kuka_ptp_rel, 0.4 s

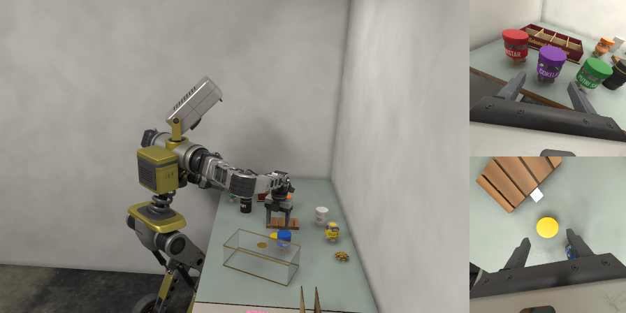R joints 69 114 -84 129 88 -75 0, 227 -449 76, 0 -1 -100, 27 -96 1, 72. L joints 67 46 -124 137 -36 -66 -78, 352 48 50, 77 -54 -34, -57 -82 0, 84. Torso joints 318. Base. Camera -955 -1383 938, 66 67 -35, 72 -70 2

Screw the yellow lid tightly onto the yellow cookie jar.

R: PTP_REL {A1 -2.36, A2 -1.83, A3 -4.18, A4 -0.88, A5 -3.77, A6 5.38, A7 1.44}
